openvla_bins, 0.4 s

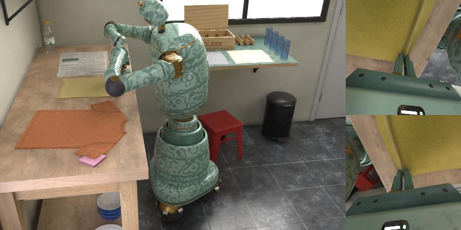R -304 -226 2104, -1 87 49, -99 7 -15, 6. L -273 -124 1924, -1 87 49, 98 -8 16, 6. Base. Camera 1737, 1 -87 -49

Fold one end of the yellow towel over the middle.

128 127 127 128 128 128 17 128 126 128 128 128 128 17 128 128 128
